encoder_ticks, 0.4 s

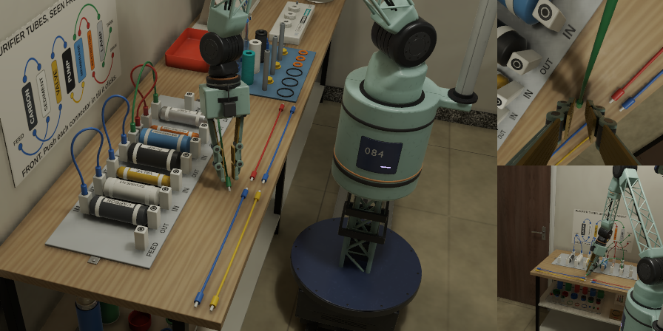R joints 53 37 133 63 19 36, 446 -390 50, 25 16 -96, -51 86 1, 23. Torso joints 155. Base. Camera 1765 -29 1075, -79 -18 -59, -26 96 5
2653,2465,3560,2759,2266,2452,23,155,0,0,2048

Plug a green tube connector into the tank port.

2648,2475,3564,2816,2255,2393,23,155,0,0,2048
